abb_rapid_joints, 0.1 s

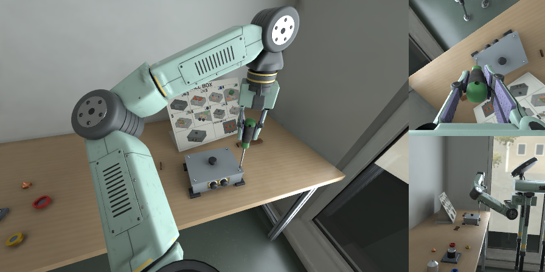R joints -22 116 60 102 56 111 118, 539 -242 239, 0 0 -100, 52 85 0, 30. Torso joints 597. Base. Head -16 37. Camera 240 -23 490, 77 -21 -61, -27 -96 0
MoveAbsJ [-21.8,115.9,59.7,102.0,56.3,110.6,117.7], vmax, fine, tool0;
g_MoveTo 30.4;
Set_torso [597.2];
Set_base [0.0,0.0,0.0];
Set_head [-15.6,37.4];

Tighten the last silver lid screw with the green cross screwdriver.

MoveAbsJ [-24.7,120.4,62.4,101.9,53.0,106.5,91.7], vmax, fine, tool0;
g_MoveTo 0.0;
Set_base [0.0,-0.1,0.0];
Set_head [-15.5,37.4];
